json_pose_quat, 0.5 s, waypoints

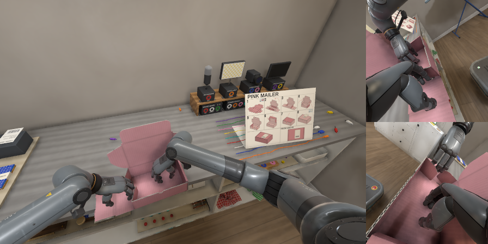R 513 -56 821, -1 -11 -99, 5 99 -11, 31, tips 16 22 124, 26 69 125, 6 71 125, -15 72 121. L 456 135 851, -1 8 -100, -23 97 8, 48, tips 17 -14 124, 26 -79 125, 6 -79 125, -16 -80 121. Base. Camera 128 -24 1476, 73 -22 -65, -29 -96 0
{"right": {"position": [0.513, -0.056, 0.821], "rotation": [0.006, -0.026, -0.998, 0.054], "gripper": 0.031, "thumb": [0.016, 0.022, 0.124], "index": [0.026, 0.069, 0.125], "middle": [0.006, 0.071, 0.125], "ring": [-0.015, 0.072, 0.121]}, "left": {"position": [0.456, 0.135, 0.851], "rotation": [0.002, 0.118, -0.992, -0.041], "gripper": 0.048, "thumb": [0.017, -0.014, 0.124], "index": [0.026, -0.079, 0.125], "middle": [0.006, -0.079, 0.125], "ring": [-0.016, -0.080, 0.121]}, "base": [0.000, 0.000, 0.000]}

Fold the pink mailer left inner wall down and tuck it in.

{"right": {"position": [0.513, -0.058, 0.812], "rotation": [0.009, -0.026, -0.998, 0.062], "gripper": 0.041, "thumb": [0.017, 0.022, 0.124], "index": [0.027, 0.080, 0.126], "middle": [0.006, 0.077, 0.126]}, "left": {"position": [0.460, 0.070, 0.852], "rotation": [0.002, 0.116, -0.992, -0.041], "gripper": 0.049, "index": [0.027, -0.080, 0.125], "ring": [-0.015, -0.080, 0.121]}}
